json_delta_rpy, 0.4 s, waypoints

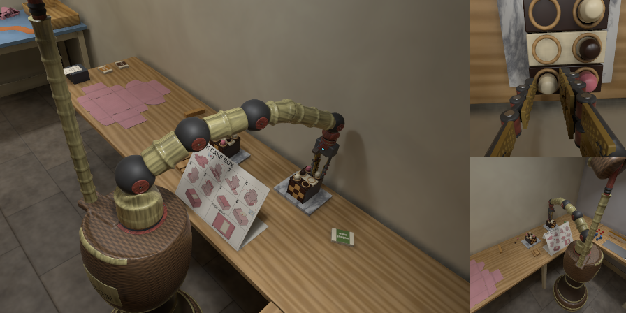R 742 -412 138, -1 1 -100, 24 97 1, 31. Base. Camera -502 -670 1222, 66 38 -65, 54 -84 7

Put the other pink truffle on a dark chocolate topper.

{"arm": {"position": {"x": 0.4, "y": 0.0, "z": 49.3}}, "base": {"forward": -0.2, "left": 0.0, "turn_left": 0.0}}
